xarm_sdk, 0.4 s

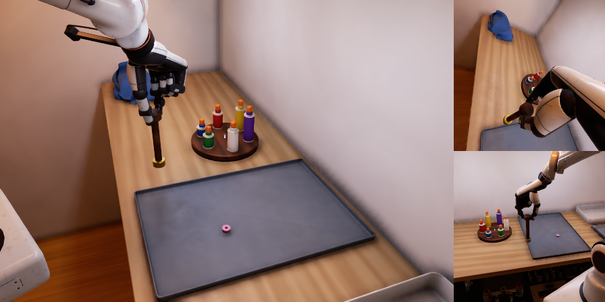R 519 9 226, -2 -1 -100, 85 53 -2, 16, tips 21 40 176, 21 91 178, 10 64 89, -15 61 79, -31 60 72. Base. Camera 112 -676 603, 58 62 -53, 73 -68 1
arm.set_servo_cartesian([518.7, 8.6, 226.0, -178.7, -0.1, 121.8])
arm.set_gripper_position(102)
arm.move_thumb(21.1, 39.7, 176.2)
arm.move_index(21.4, 91.1, 177.6)
arm.move_middle(9.5, 63.6, 89.0)
arm.move_ring(-14.6, 61.0, 79.4)
arm.move_little(-31.4, 59.6, 72.2)
base.move(0.0, 0.0, 0.0)

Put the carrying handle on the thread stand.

arm.set_servo_cartesian([595.2, 76.2, 234.7, -179.8, -0.1, 121.8])
arm.set_gripper_position(7)
arm.move_thumb(22.3, 54.3, 172.8)
arm.move_index(23.4, 77.3, 173.6)
arm.move_ring(-14.8, 61.5, 79.0)
arm.move_little(-30.8, 59.5, 72.2)
base.move(-0.2, -0.2, 0.0)
